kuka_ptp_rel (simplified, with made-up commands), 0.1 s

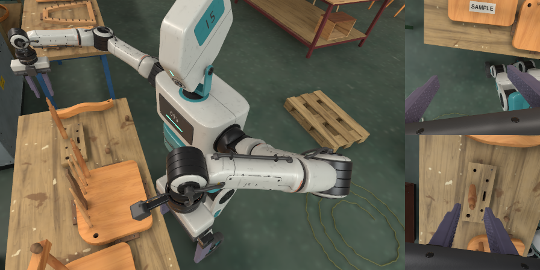R joints 120 71 -114 65 -83 98 -81, 449 -584 340, 0 0 -100, -96 28 0, 44. L joints -8 131 34 100 135 -101 30, 355 336 519, 0 0 -100, 0 -100 0, 128. Torso joints 394. Base. Camera 498 508 1111, -47 -48 -74, -78 62 9

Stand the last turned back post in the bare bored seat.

R: PTP_REL {A1 -0.25, A2 0.30, A3 -0.01, A4 0.37, A5 -0.06, A6 -0.32, A7 0.11}
